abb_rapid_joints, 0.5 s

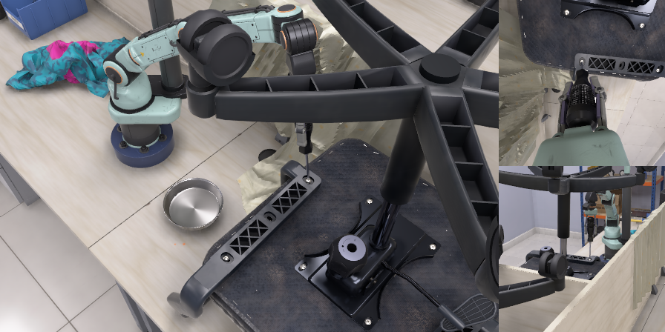R joints -60 45 -10 27 40 101 126, 296 396 1137, 10 13 -99, 93 -38 5, 29. Camera 910 288 1828, -61 1 -79, 1 100 0
MoveAbsJ [-60.4,45.1,-10.3,27.4,40.3,100.8,126.4], vmax, fine, tool0;
g_MoveTo 28.6;

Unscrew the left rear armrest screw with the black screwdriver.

MoveAbsJ [-57.3,40.6,-2.9,36.6,29.5,93.9,100.9], vmax, fine, tool0;
g_MoveTo 19.8;
